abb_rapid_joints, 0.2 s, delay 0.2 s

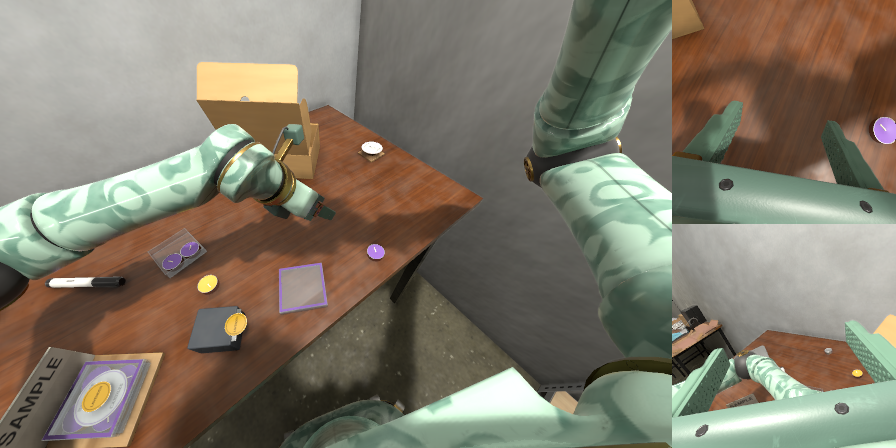R joints 91 38 -23 133 -123 75 13, 464 -59 440, 46 88 -7, 88 -47 -10, 110. L joints 97 17 -82 105 -140 79 8, 547 -78 82, 31 -49 -82, -85 -53 -1, 76. Torso joints 153. Base. Camera 229 -23 425, 58 -19 -79, -31 -95 0
T_ROB_R: MoveAbsJ [91.3,37.5,-23.4,133.0,-122.7,74.6,13.4], vmax, fine, tool0;
T_ROB_R: g_MoveTo 110.0;
T_ROB_L: MoveAbsJ [96.6,17.3,-81.6,104.9,-139.9,78.9,8.0], vmax, fine, tool0;
T_ROB_L: g_MoveTo 76.1;
Set_torso [152.5];
Set_base [0.0,0.0,0.0];

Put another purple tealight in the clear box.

T_ROB_L: MoveAbsJ [96.1,10.4,-83.8,107.0,-139.1,79.0,6.3], vmax, fine, tool0;
Set_base [0.1,0.2,0.0];
